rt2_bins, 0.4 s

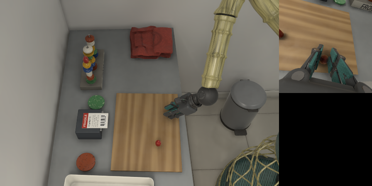R 672 -87 40, 61 0 -79, 0 -100 0, 25. Base. Camera 688 596 1234, 10 -54 -84, -98 -18 -1

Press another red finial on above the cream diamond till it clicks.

0 132 126 153 128 128 128 217 128 128 128
